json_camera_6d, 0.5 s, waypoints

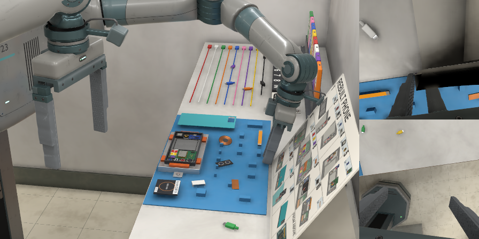R -171 37 961, 1 90 44, -43 40 -81, 128. L 233 98 1511, -22 86 46, -16 44 -88, 20. Base. Camera 768, -1 -90 -44
{"right": {"position": [-0.171, 0.037, 0.961], "rotation": [0.901, 0.186, -0.392, -0.434, 0.399, -0.808], "gripper": 0.128}, "left": {"position": [0.233, 0.098, 1.511], "rotation": [0.963, 0.267, -0.047, -0.164, 0.436, -0.885], "gripper": 0.020}, "base": [0.000, 0.000, 0.000]}

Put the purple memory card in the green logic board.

{"right": {"position": [-0.171, 0.037, 0.961], "rotation": [0.901, 0.186, -0.392, -0.434, 0.399, -0.808], "gripper": 0.128}, "left": {"position": [0.233, 0.100, 1.511], "rotation": [0.963, 0.266, -0.047, -0.164, 0.436, -0.885], "gripper": 0.010}, "base": [0.000, 0.000, 0.000]}
